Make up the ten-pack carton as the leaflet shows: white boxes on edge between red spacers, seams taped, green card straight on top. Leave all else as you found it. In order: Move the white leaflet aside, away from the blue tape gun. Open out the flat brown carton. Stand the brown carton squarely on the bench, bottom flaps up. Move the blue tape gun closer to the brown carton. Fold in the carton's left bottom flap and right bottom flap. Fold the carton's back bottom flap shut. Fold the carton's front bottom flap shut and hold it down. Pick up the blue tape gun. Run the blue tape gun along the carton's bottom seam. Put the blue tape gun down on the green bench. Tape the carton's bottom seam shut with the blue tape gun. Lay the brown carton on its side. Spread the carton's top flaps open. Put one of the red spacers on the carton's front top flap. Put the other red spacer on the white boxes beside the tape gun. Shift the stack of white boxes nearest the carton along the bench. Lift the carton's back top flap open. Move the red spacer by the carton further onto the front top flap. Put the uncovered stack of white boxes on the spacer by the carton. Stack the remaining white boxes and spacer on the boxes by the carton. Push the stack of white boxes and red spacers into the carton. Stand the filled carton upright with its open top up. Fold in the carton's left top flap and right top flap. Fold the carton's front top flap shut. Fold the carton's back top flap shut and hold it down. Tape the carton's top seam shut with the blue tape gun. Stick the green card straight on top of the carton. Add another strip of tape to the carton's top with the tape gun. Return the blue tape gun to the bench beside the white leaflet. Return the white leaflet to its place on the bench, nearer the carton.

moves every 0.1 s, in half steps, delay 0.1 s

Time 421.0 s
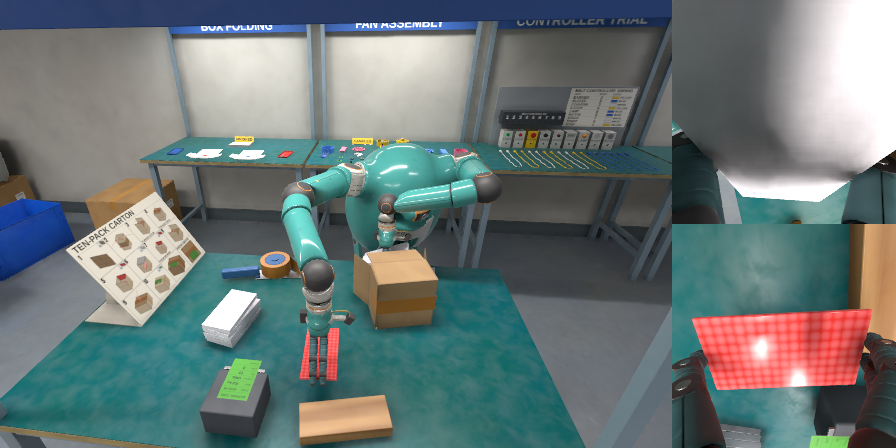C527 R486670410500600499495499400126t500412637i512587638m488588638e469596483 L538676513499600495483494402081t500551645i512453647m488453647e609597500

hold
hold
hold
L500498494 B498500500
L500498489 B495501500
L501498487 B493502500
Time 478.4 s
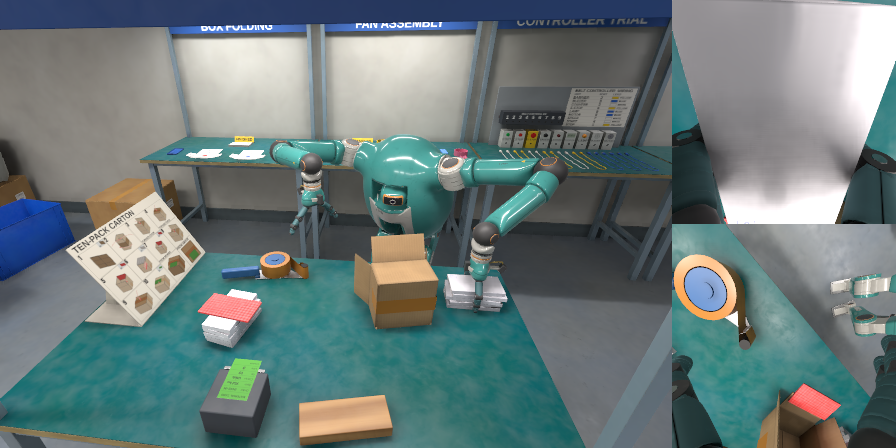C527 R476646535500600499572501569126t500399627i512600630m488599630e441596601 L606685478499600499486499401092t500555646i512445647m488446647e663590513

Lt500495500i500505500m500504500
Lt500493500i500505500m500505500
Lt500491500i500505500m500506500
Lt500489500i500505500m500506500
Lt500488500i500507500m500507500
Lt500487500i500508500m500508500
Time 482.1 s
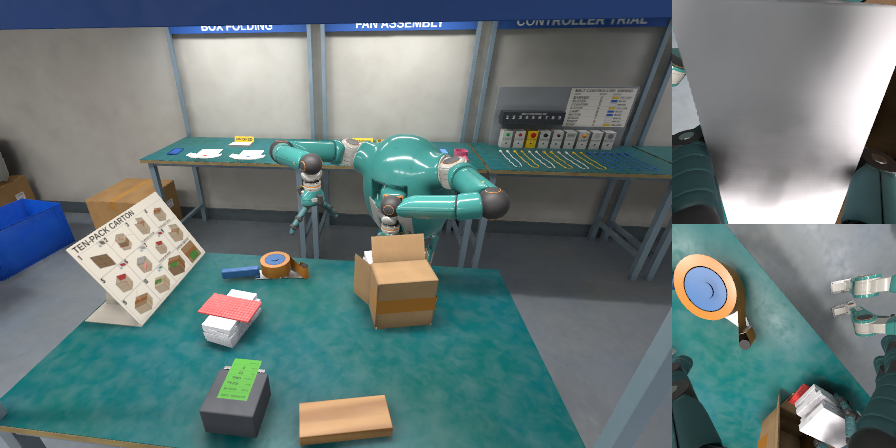C527 R476646535500600500572501569126t500399627i512600630m488599630e441596601 L541676507501600495509495400082t500550646i512451647m488451647e611605488

L501496501499500501500
hold
hold
L497510497
L496520493
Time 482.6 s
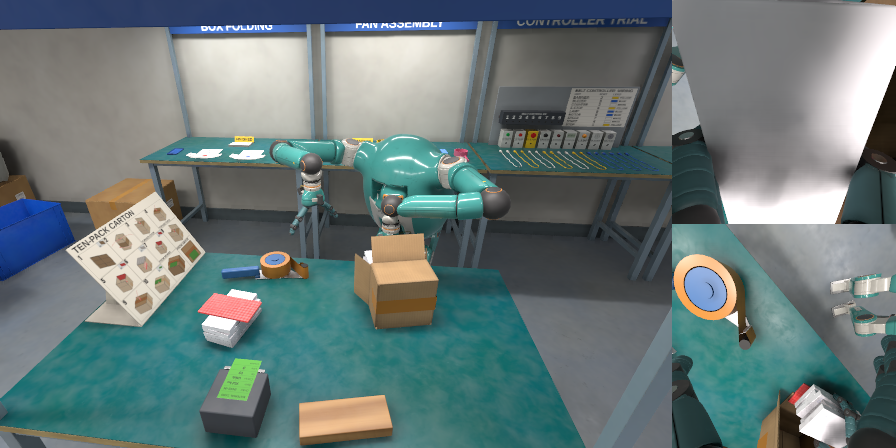C527 R476646535500600499572501569126t500399627i512600630m488599630e441596601 L541676507500600495509495401082t500550646i512451647m488451647e611604488

L496526493
L496524493
L497514497
hold
hold
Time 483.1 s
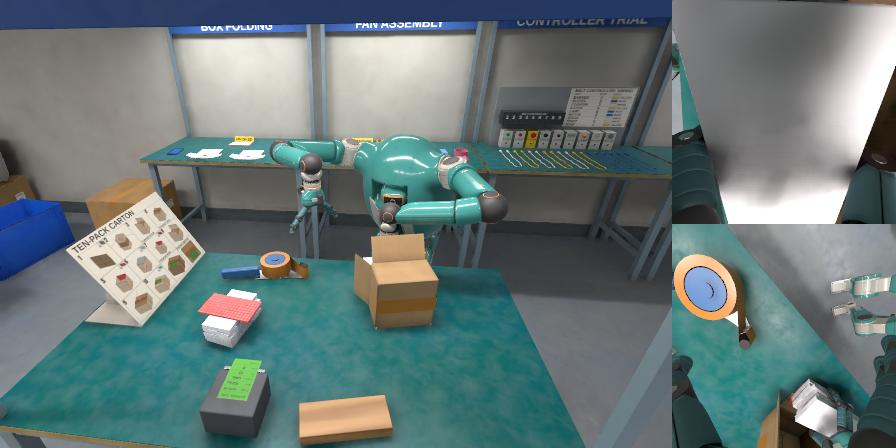C527 R476646535500600499572501569126t500399627i512600630m488599630e441596601 L540681505500600495509495401082t500550646i512451647m488451647e610608487

L500498500
L500502500
L500508500
L500510500
L500508500
L500508500
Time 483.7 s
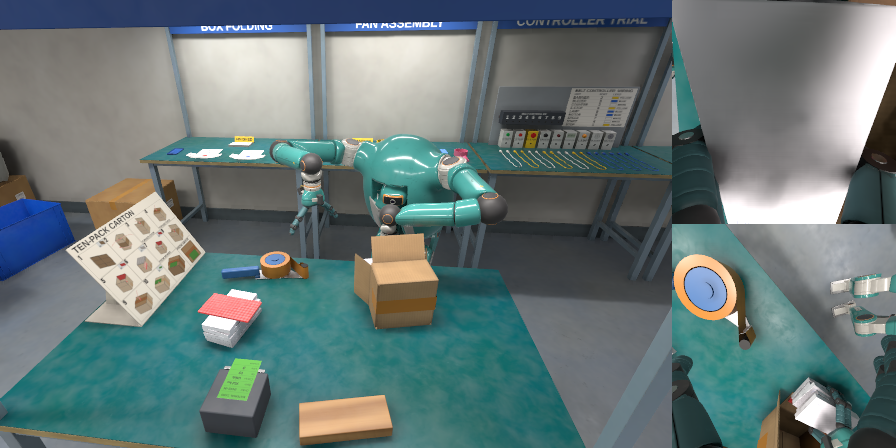C527 R476646535500600499572501569126t500399627i512600630m488599630e441596601 L540683505500600494509494401082t500550645i512451647m488451647e610609487

L500498500
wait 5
L500500500t500490500i500508500m500508500
Lt500498500i500501500m500501500
Lt500501500i500499500m500499500
Lt500502500i500498500m500498500
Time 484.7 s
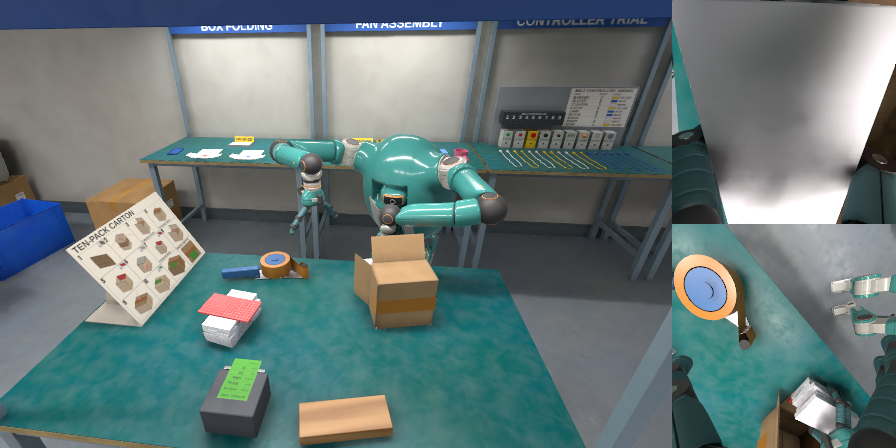C527 R476646535500600499572501569126t500399627i512600630m488599630e441596601 L540683505500600494509494401085t500551645i512449647m488450647e610609487

Lt500503500i500497500m500497500
Lt500506500i500494500m500494500
Lt500515500i500485500m500486500
Lt500514500i500486500m500486500
hold
Lt500504500
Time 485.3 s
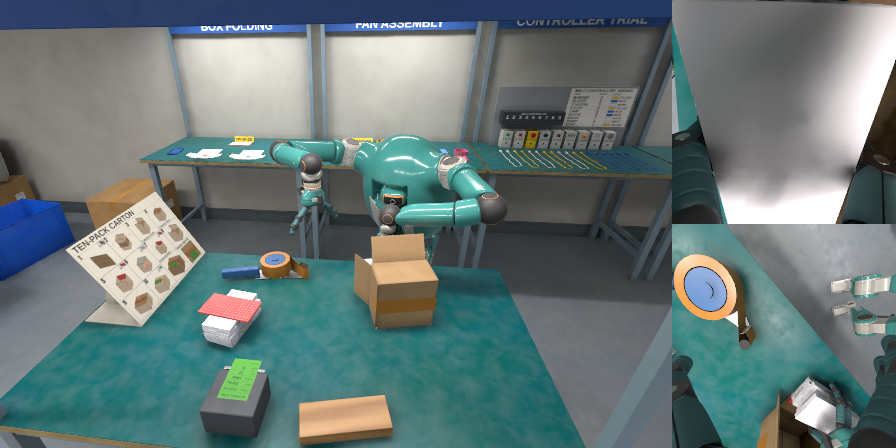C527 R476646535500600499572501569126t500399627i512600630m488599630e441596601 L540683505500600494509495401114t500566646i512435647m488435647e610609487

Li500499500
hold
hold
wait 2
L500498500
hold
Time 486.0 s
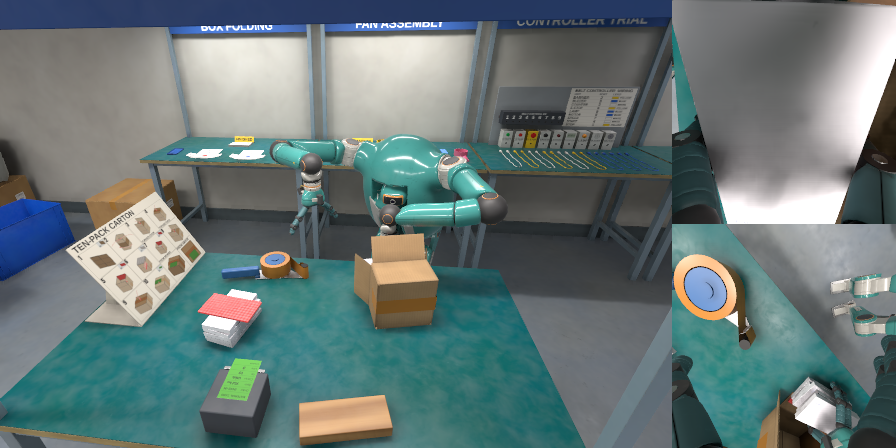C527 R476646535500600499572501569126t500399627i512600630m488599630e441596601 L540683505500600495509495401119t500569646i512433647m488433647e610609487

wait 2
L500498500
L500484500t500502500i500498500m500497500
L500452503
L500426503m500498500
L500418503
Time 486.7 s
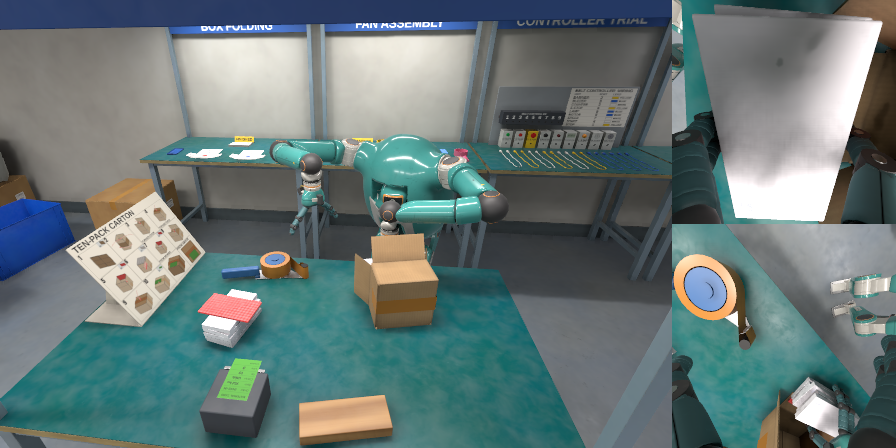C527 R476646535500600499572501569126t500399627i512600630m488599630e441596601 L540678505500600494509495401122t500570646i512431647m488431647e610606487

L500412503
L500404506
L499394504e501444507
L500390500
L500408497
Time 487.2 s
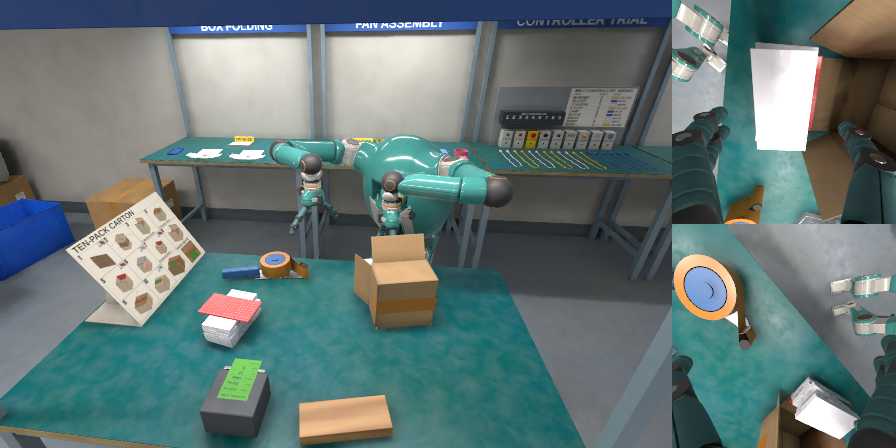C527 R476646535500600499572501569126t500399627i512600630m488599630e441596601 L539651506499600494509495401123t500571646i512431647m488430647e612594489

L500450497
hold
hold
hold
hold
B501498501
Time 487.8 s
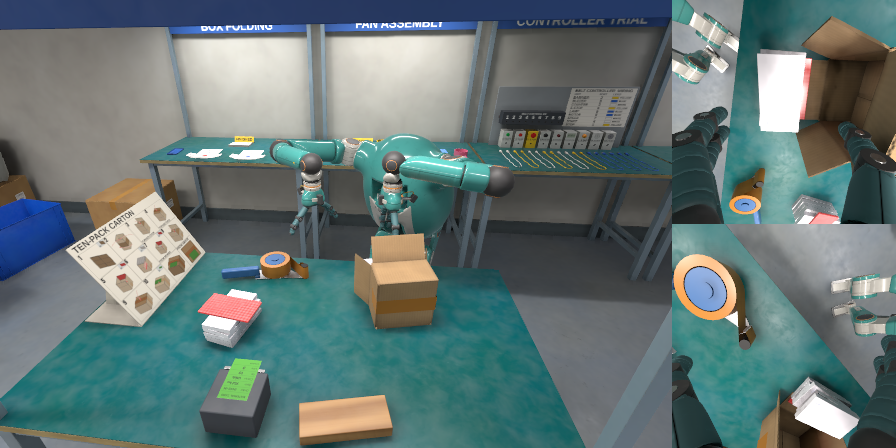C527 R476646535500600499572501569126t500399627i512600630m488599630e441596601 L539639506500600495509495401123t500571646i512431647m488430647e611588490

B502495503
B504492505
B506490506
B507487507
B508484509
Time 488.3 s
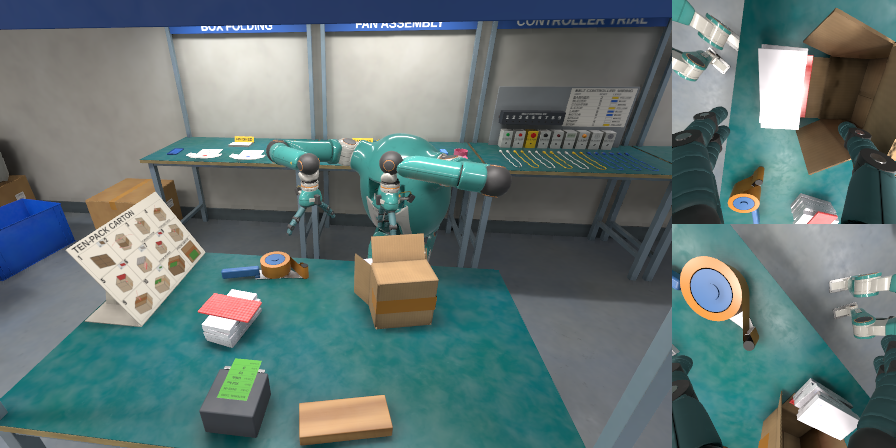C527 R472646534500600499571501571126t500399627i512600630m488599630e436595599 L537639506500600495511495401123t500571646i512431647m488430647e609588491

B509482510
L499500501 B511480512
B512477513
B513475514
B514473516
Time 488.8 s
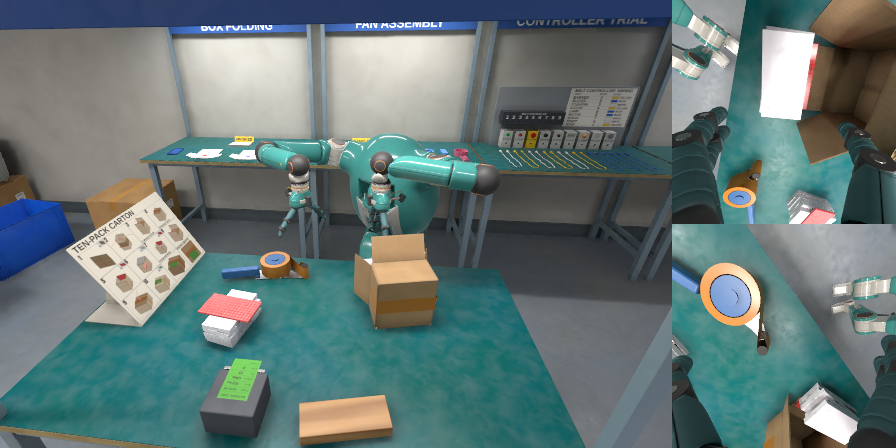C527 R464646531500600500568501573126t500399627i512600630m488599630e427595596 L530639506500600495515495401123t500571646i512431647m488430647e603588494

B515471517
B516470518
B517468518
B518466519
B518465520
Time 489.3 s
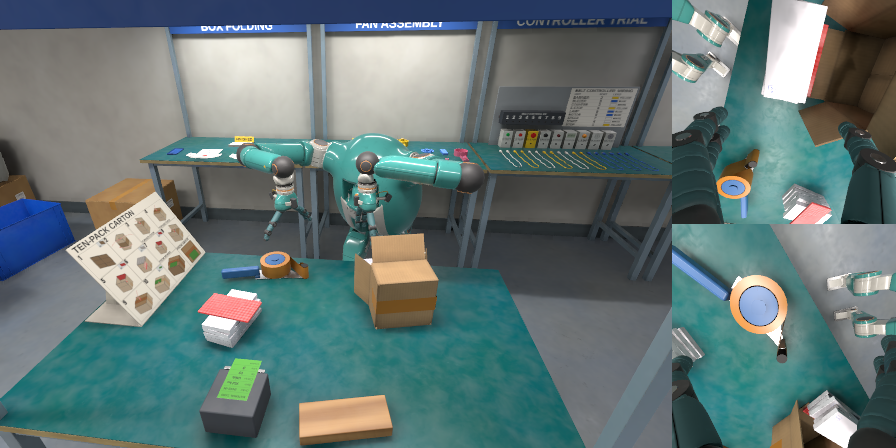C527 R452646527500600499563501578126t500399627i512600630m488599630e411596589 L519639506500600495521495402123t500571646i512431647m488430647e593588499

B519464521
B520464521
B520463522
B520462522
B520461523
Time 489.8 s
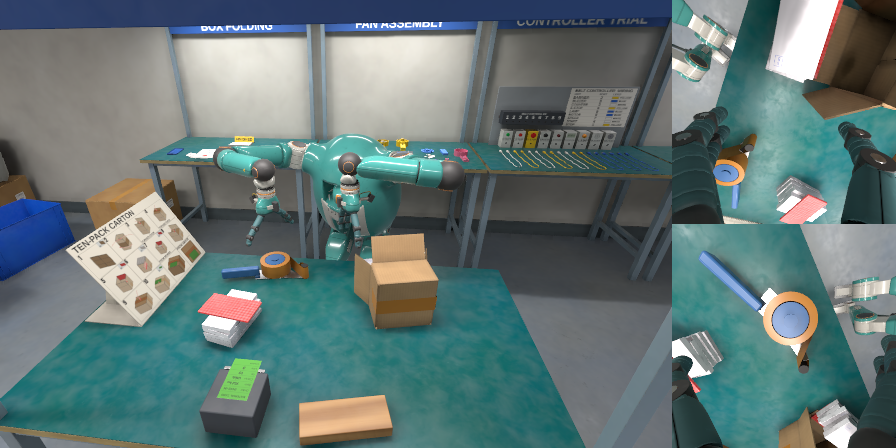C527 R437646520500600499556501583126t500399627i512600630m488599630e391595578 L506639504501600495529495405123t500571646i512431647m488430647e581588504

B521461523
B521462522
B520462522
B520463522
B520463522
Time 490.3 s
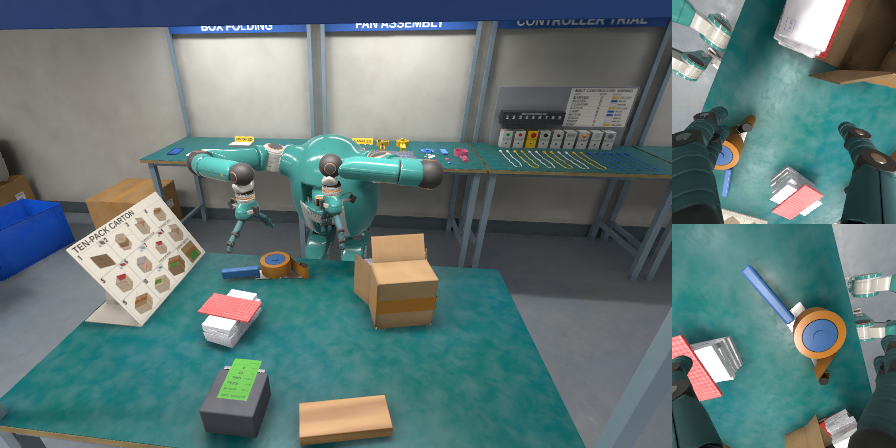C527 R422646511500600499549501587126t500399627i512600630m488599630e372596565 L492639502501600495538495408123t500571646i512431647m488430647e567588507

B519464521
B519464520
B518466519
B517467519
B516469518
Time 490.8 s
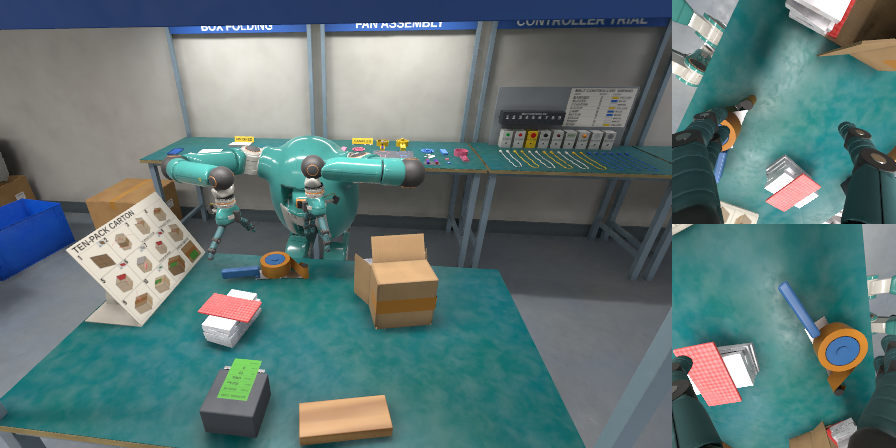C527 R409646502500600499542501591126t500399627i512600630m488599630e354595552 L479639498502600495545495411123t500571646i512431647m488430647e553588510

B516470518
B515472517
B513475515
B512477513
B511478512
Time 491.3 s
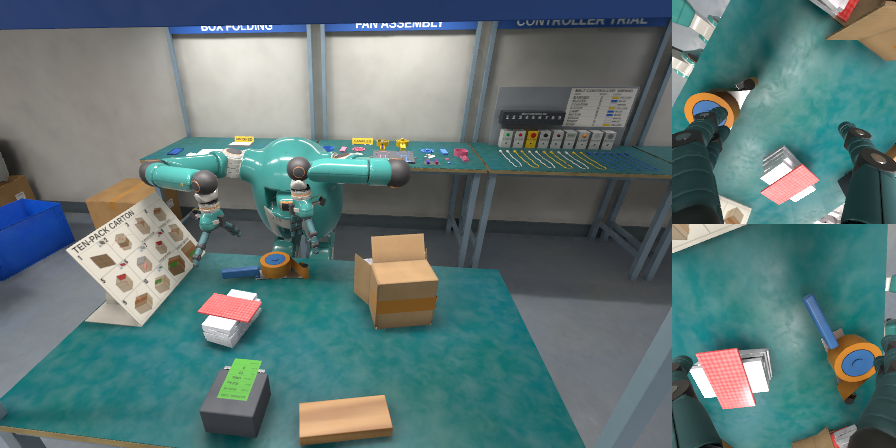C527 R400646494500600499536501593126t500399627i512600630m488599630e341596540 L470639495502600495550495414123t500571646i512431647m488430647e543588511

B510481511
B509483510
B507486508
B506489506
B504492505
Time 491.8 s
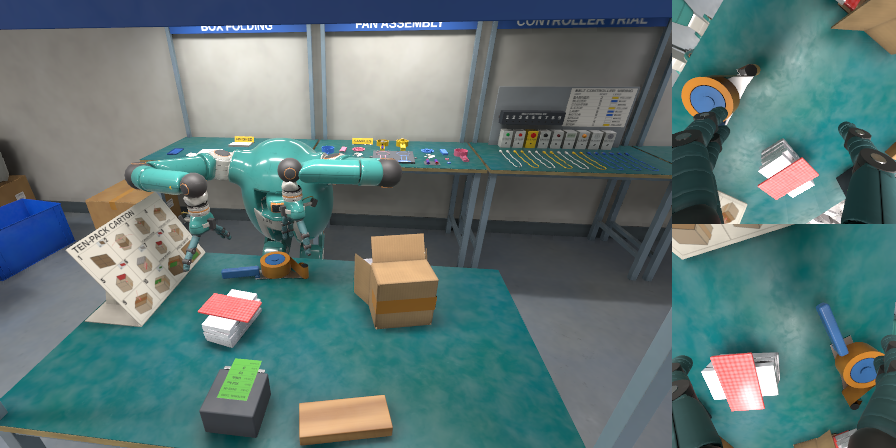C527 R394646489500600499532501595126t500399627i512600630m488599630e333596532 L464639492502600495554495416123t500571646i512431647m488430647e536588512

B503494504
B502496502
hold
hold
hold
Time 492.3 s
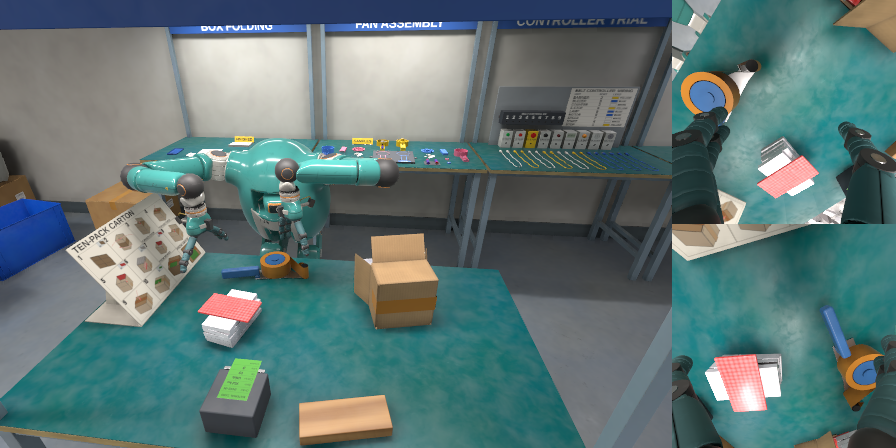C527 R392646488500600499531501595126t500399627i512600630m488599630e331596530 L462639492502600495554495416123t500571646i512431647m488430647e534588512

R514506480500524500500
R527512462500548500500
R533516456500558500500
R533514456500558500500
R533514456499556501500
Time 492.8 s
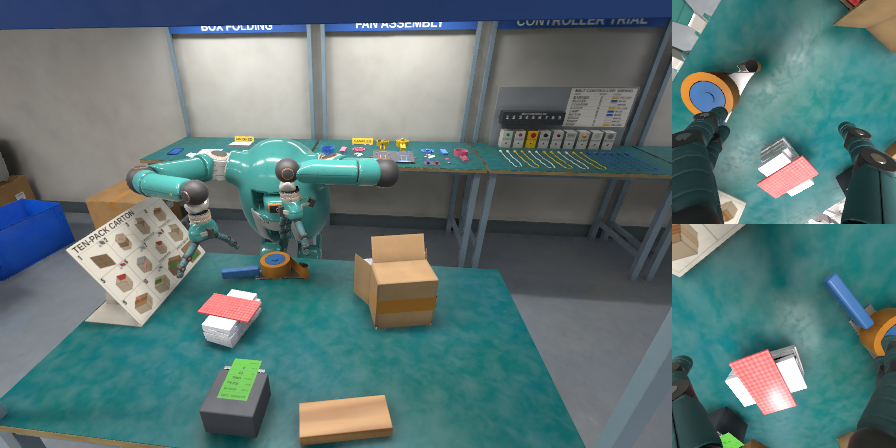C527 R398648480500600500562500578126t500399627i512600630m488599630e337597526 L463639492502600495554495416123t500571646i512431647m488430647e534588512

R531514455497556500500e544502479
R530514456499556499500e547498479
R533514456500556500500
R533516456500558500500
R533514456497558500500
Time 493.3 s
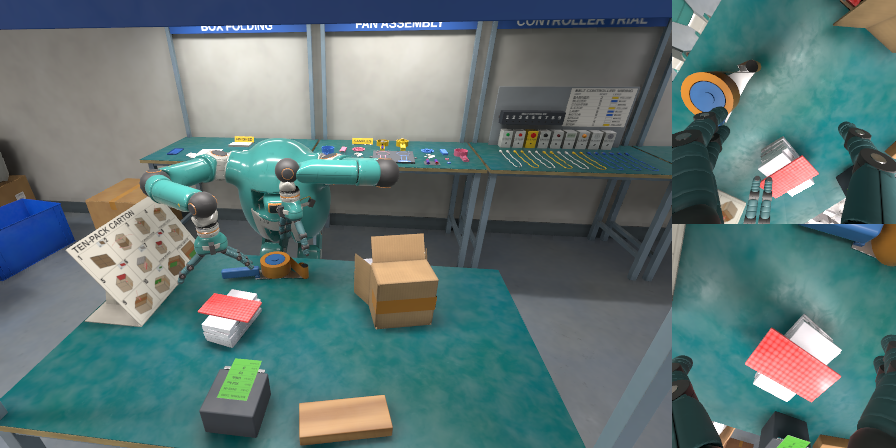C527 R407652468500600500594500535126t500399627i512600630m488599630e351598519 L463639492502600495554495416123t500571646i512431647m488430647e534588512

R530514456497556500500
R531514458499554501500
R533514456500556500500
R530514459499554499500
R517508475497532500500
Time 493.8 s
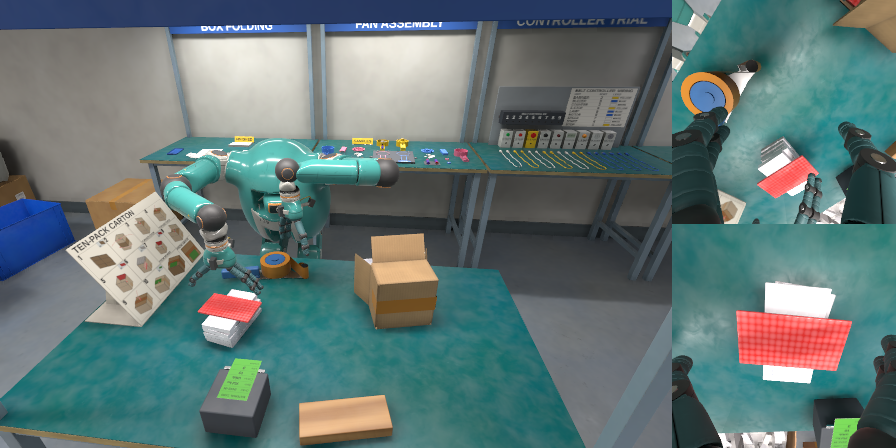C527 R416656456500600500598500481126t500399627i512600630m488599630e368601515 L463639492502600495554495416123t500571646i512431647m488430647e533588512

R506502492499510501500
hold
hold
R500524497500500500500
R499548493500502500500
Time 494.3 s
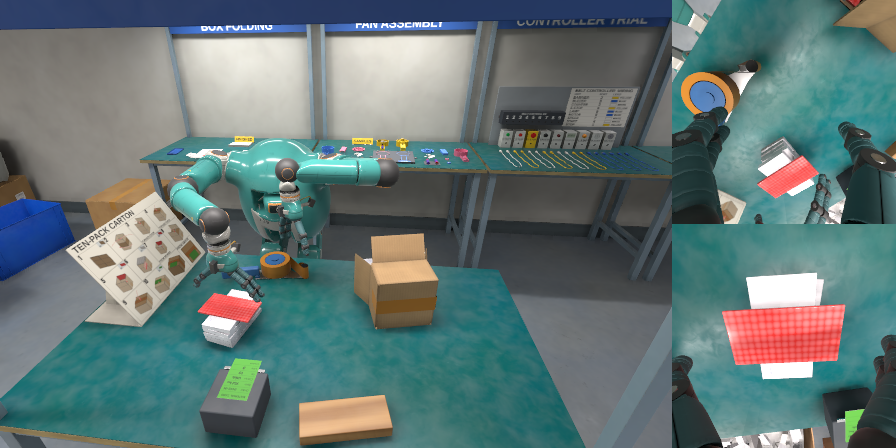C527 R418657454500600499596500472126t500399627i512600630m488599630e374602515 L463639492502600495554495416123t500571646i512431647m488430647e534588512

R500560494e507526499
R500552497499502499500
R500532500
R499510501500500500500
R500500500
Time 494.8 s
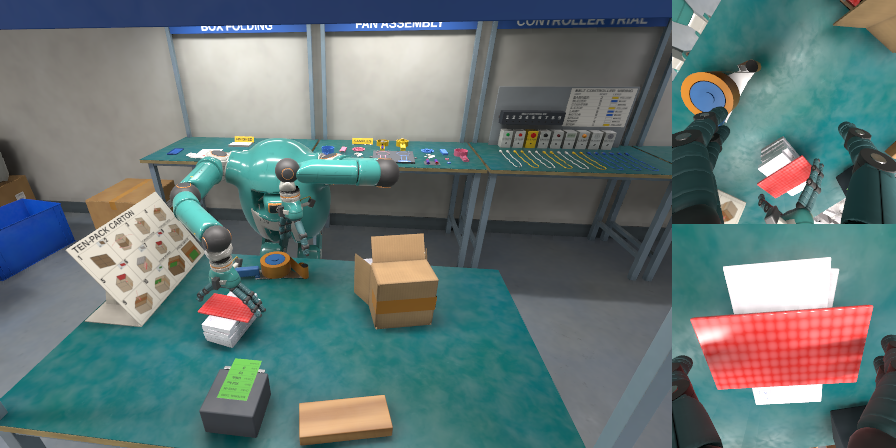C527 R418670453500600499595500470126t500399627i512600630m488599630e375608514 L463639492502600495554495416123t500571646i512431647m488430647e534588512

Rt500504504i500495503m500495503
Rt500512510i500487509m500487509
Rt500513510i500487508m500487508
Rt500515510i500489507m500489507
Rt500514509i500491506m500490506
Rt500501501i500499501m500498501
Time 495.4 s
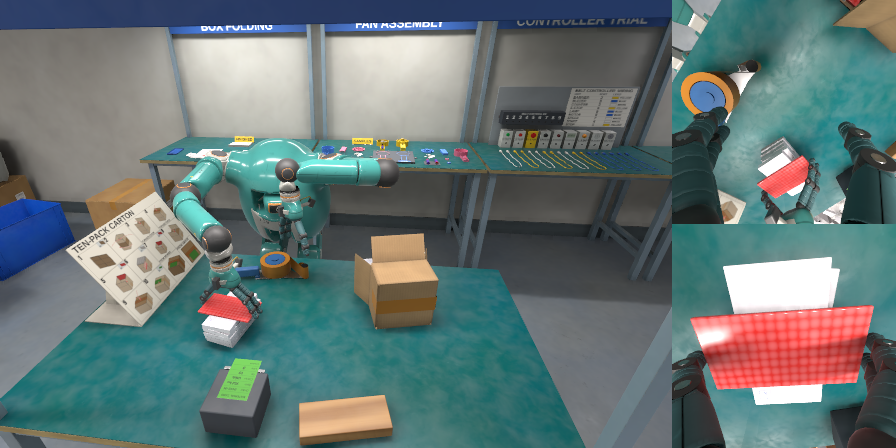C527 R417670453500600499596500470126t500411636i512588638m488588638e375608514 L463639492502600495554495416123t500571646i512431647m488430647e534588512

Rt500503501i500496502m500495502
Rt500505502i500493502m500493503
Rt500508504i500493503m500492504
Rt500509505
Ri500495503
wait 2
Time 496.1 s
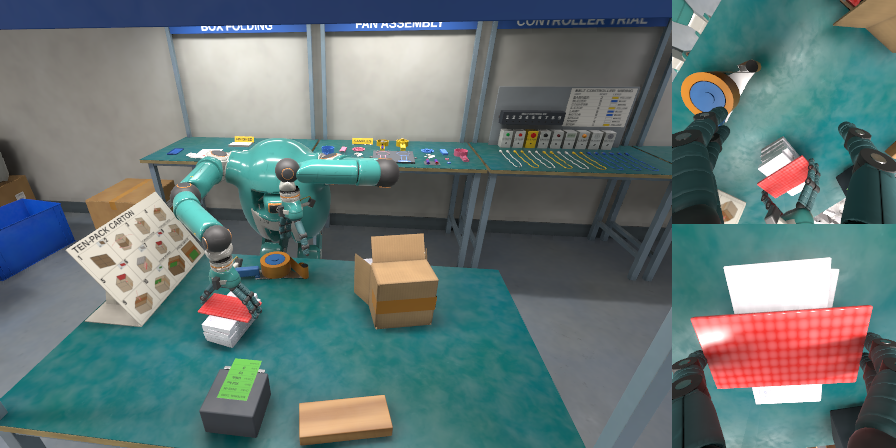C527 R418669453500600499596500470126t500411637i512587638m488587638e375608515 L463639492502600495554495416123t500571646i512431647m488430647e534588512

R500472500
R497444503
R480434520
R460438539 L493502496500498500500t500499500
R442438555e401462519 L463514471501484501500t500495501i500503501m500503501
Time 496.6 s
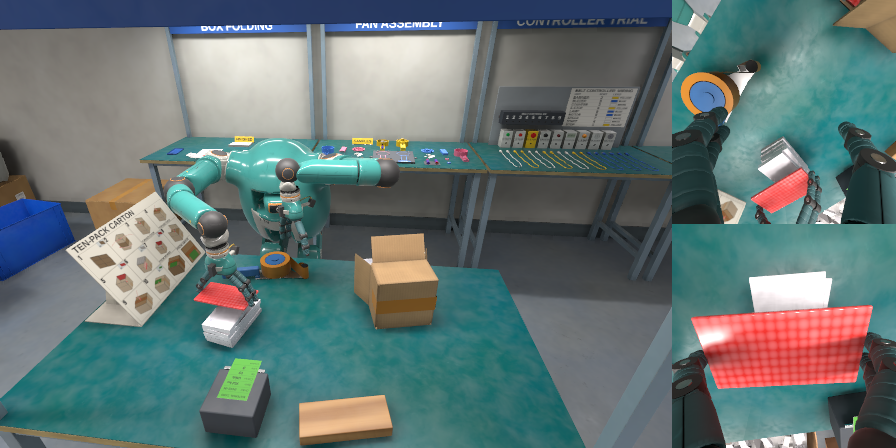C527 R414658456500600499596500471126t500411637i512587638m488587638e371603515 L463639492502600495555495416123t500571646i512431647m488430647e534588512

R432440565e395458530 L432528443501470501500t500499500i500501500m500502500
R426442570 L418536432501466501500t500497501i500503501m500502501
R426440570 L417536430500466503500t500494501i500505501m500504501
R426444573 L418538432500464503500t500501499i500500499m500500499
R427440572 L418534432500464503500t500503499
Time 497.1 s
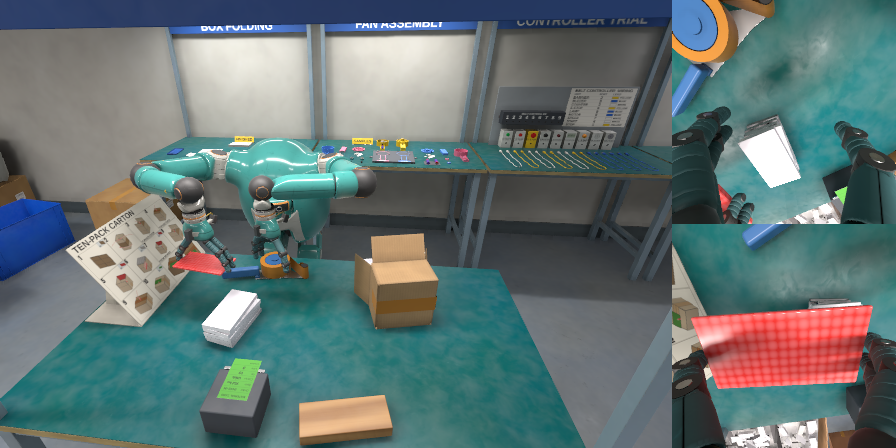C527 R395641474500600498596500470126t500411637i512587638m488587638e343593524 L444648476502600498576497435114t500565647i512435648m488434648e515593503

R427440572 L417536430500464503500i500497499m500498499
R426440570e429470565 L416534432500464503500
R429442567e439468566 L421532434500466503500
R436444563 L428530439499470504500
R457466542 L454520462499480501500
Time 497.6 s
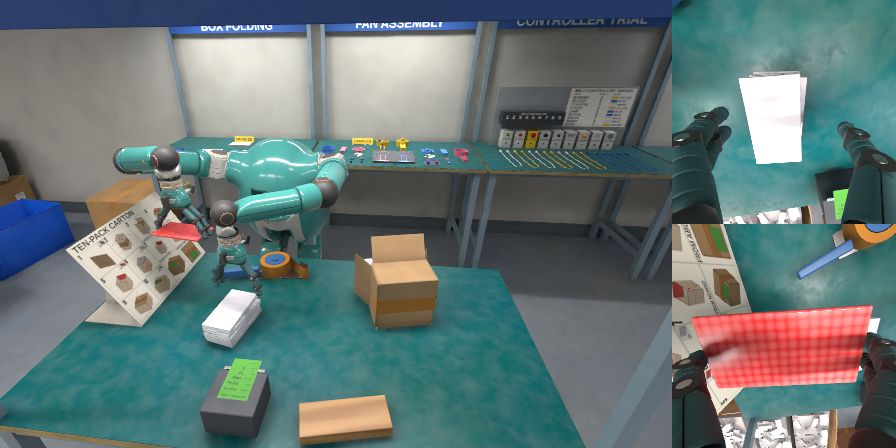C527 R374624495500600498596500470126t500411637i512587638m488587638e319584544 L420658456500600500594500466120t500569646i512432646m488432647e481601499

R484486515 L483506486499492501500
hold
L503500497
hold
hold
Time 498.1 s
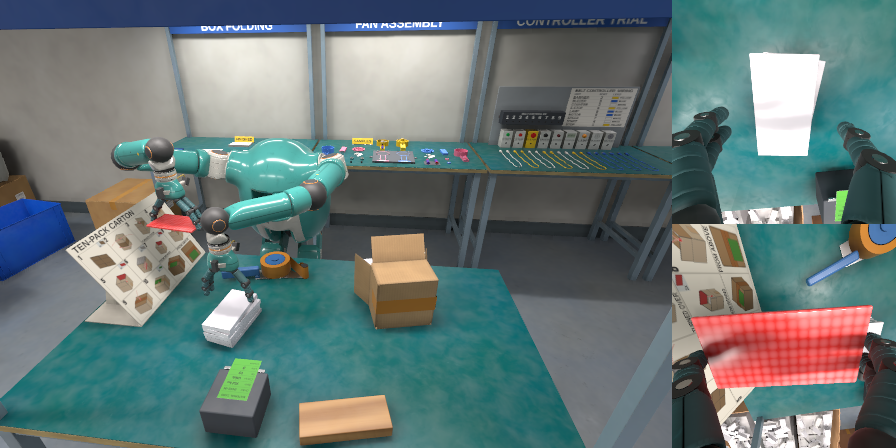C527 R372622497500600499596500471126t500411637i512587638m488587638e318583546 L418659454500600500595500469120t500569646i512432646m488432647e477601500

hold
L500524497
L500548494500498500500
L500558494
L500554497
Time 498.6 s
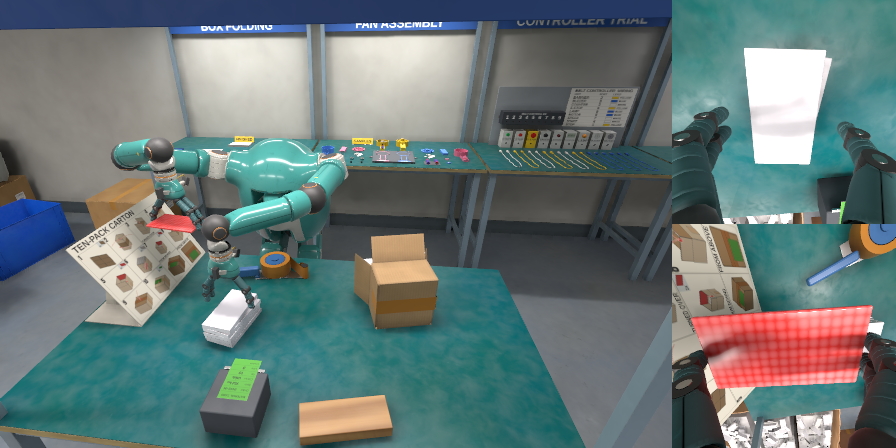C527 R372622497500600499596500470126t500411637i512587638m488587638e318583546 L418666453500600500595500470120t500569646i512432646m488432647e477604500

L500556500
L500556500
L500556500
L500552500
L500532500
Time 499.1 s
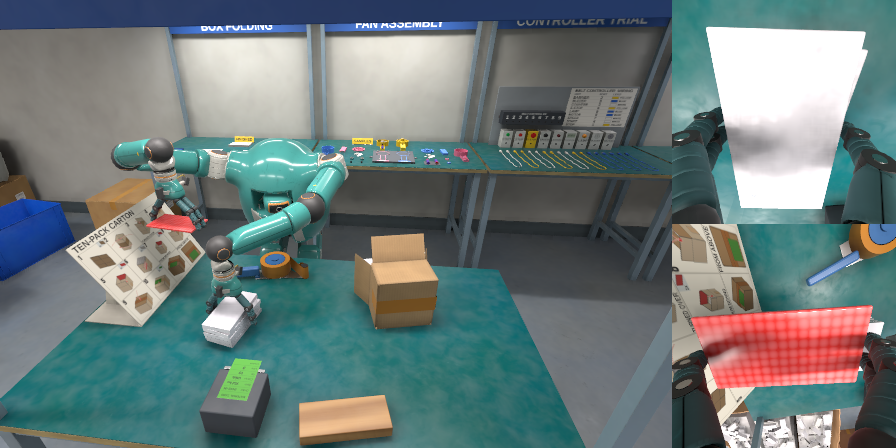C527 R372622497500600499596500470126t500411637i512587638m488587638e318583546 L418681453500600500595500470120t500569646i512432646m488432647e476612500

L500510500
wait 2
L500500500
L500504500
L500510500
L500512500
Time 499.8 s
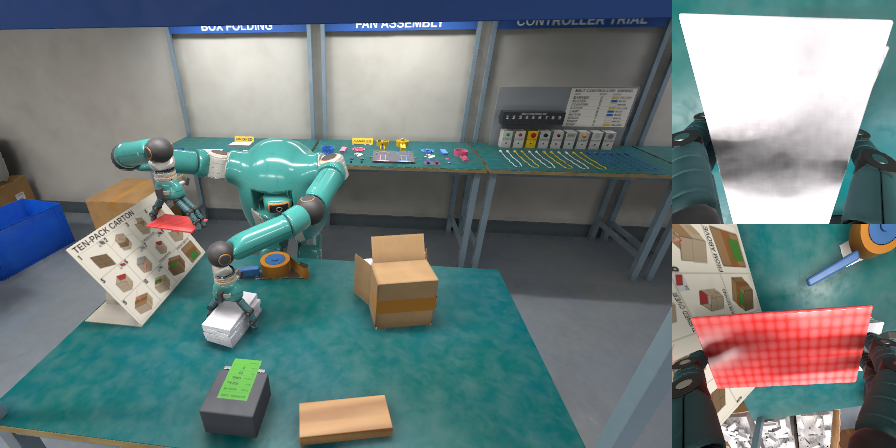C527 R372622497500600499596500470126t500411637i512587638m488587638e318583546 L418684453500600499595500470120t500569646i512432646m488432647e475615501

L500512500
L500510500
L500500500
hold
hold
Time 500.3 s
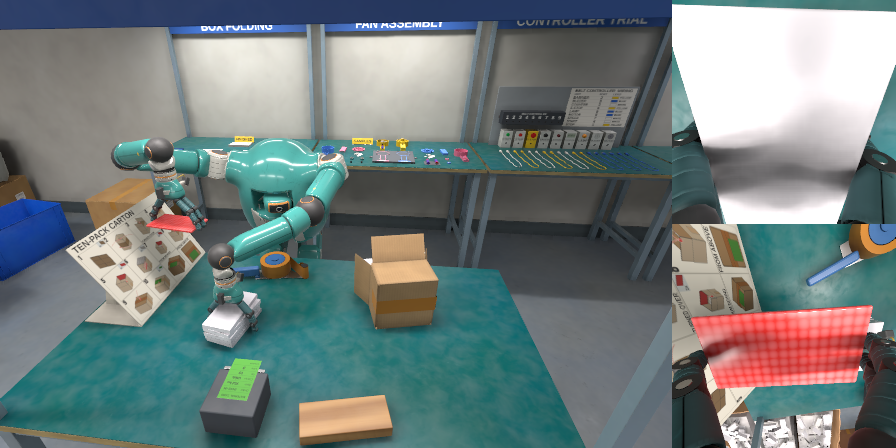C527 R372622497500600499596500470126t500411637i512587638m488587638e318583546 L418686453500600499595500470121t500570645i512432646m488432647e475616501

Lt500499500
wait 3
Lm500504500
Lm500505500
Ri500496502 Lm500505500
Lm500505500
Lm500505500
Lm500505500
Lm500505500
Lm500505500
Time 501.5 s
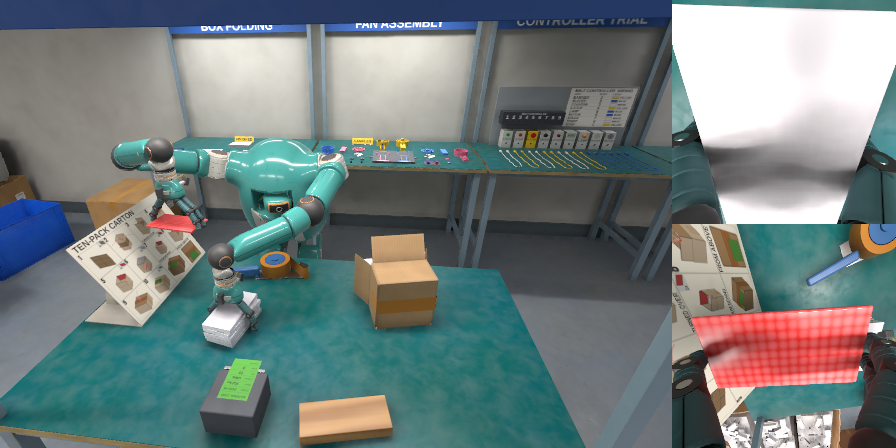C527 R372622497500600499596500470126t500411637i512587638m488587638e318583546 L418686453499600499595500470115t500569645i512432646m488441646e475616501

Lm500506500
Lm500506500
Lm500506500
Lm500506500
Lm500506500
Lm500506500
Lm500502501
Lt500491502i500506502m500505501
hold
Lt500492501i500505501m500506500
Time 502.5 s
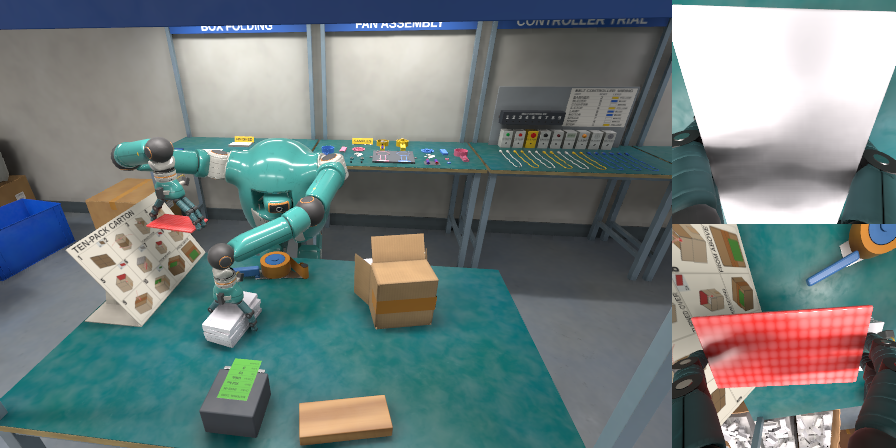C527 R372622497500600499596500470126t500411637i512587638m488587638e318583546 L418686453499600499595500470109t500567646i512433647m488450646e475616501

Li500503500m500508500
Li500503500
Lt500497500i500503500m500509500
Lt500496500i500503500
L501500499i500503500m500509500
